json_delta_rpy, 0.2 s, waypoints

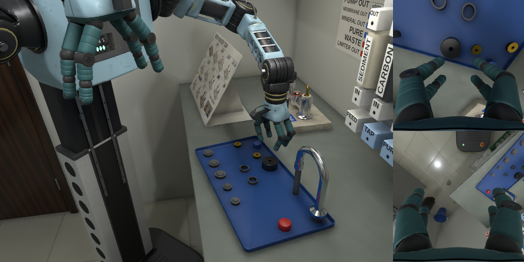R 366 -187 444, 0 0 -100, 0 100 0, 112, tips 19 -66 131, 19 66 131, -19 66 131, -19 -66 131. L 405 289 85, 0 0 -100, -94 33 0, 47, tips 18 32 131, 19 -31 131, -19 -31 131, -19 31 131. Base. Camera 717 -435 586, -56 66 -51, 79 61 -7

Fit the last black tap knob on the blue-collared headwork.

{"right": {"position": {"x": -0.4, "y": 0.1, "z": 0.1}, "rotation": {"roll": 0.1, "pitch": 0.0, "yaw": 0.0}}, "left": {"position": {"x": 8.4, "y": -30.4, "z": -20.6}, "rotation": {"roll": -0.3, "pitch": -0.3, "yaw": -1.9}, "index": {"index_x": 0.0, "index_y": -1.1, "index_z": 0.0}, "middle": {"middle_x": 0.0, "middle_y": -0.3, "middle_z": 0.0}, "ring": {"ring_x": 0.0, "ring_y": 0.4, "ring_z": 0.0}}, "base": {"forward": 0.3, "left": 0.1, "turn_left": 0.0}}
